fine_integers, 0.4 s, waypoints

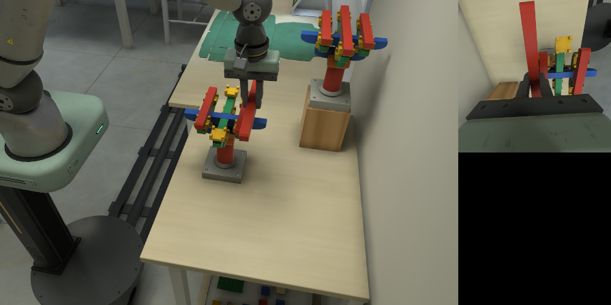R 578 82 1020, 6 0 -100, -100 -1 -6, 19. Base. Camera 658 -592 1524, -14 70 -70, 98 20 1
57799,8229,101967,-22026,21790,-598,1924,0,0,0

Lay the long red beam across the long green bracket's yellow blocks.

51264,11460,101702,-22400,21968,-33,0,1,8,0
